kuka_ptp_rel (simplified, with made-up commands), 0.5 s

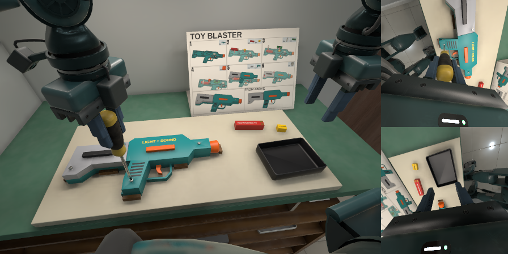R joints 109 87 -83 120 -76 112 -42, 317 -392 222, 0 -1 -100, -98 21 0, 52. L joints 132 18 -112 105 128 -75 126, 375 31 224, 0 0 -100, 79 -61 0, 29. Torso joints 345. Base. Head -19 43. Camera 108 -27 459, 69 -24 -68, -33 -95 0

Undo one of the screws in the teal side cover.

R: PTP_REL {A1 -0.09, A2 0.07, A3 -0.08, A4 0.04, A5 -0.10, A6 -0.14, A7 -0.07}
L: PTP_REL {A1 -8.08, A2 2.35, A3 9.39, A4 0.10, A5 -7.23, A6 -7.15, A7 -49.59}
L: GRIP(0.4)
